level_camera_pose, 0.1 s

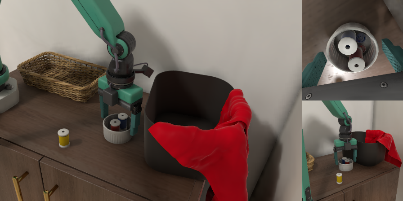R -43 465 588, 0 100 0, 79 0 -61, 96. Camera 511, 5 55 83, 100 -9 0
R489616397500600500579500439096

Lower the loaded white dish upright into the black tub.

R489621397500600500579500439093
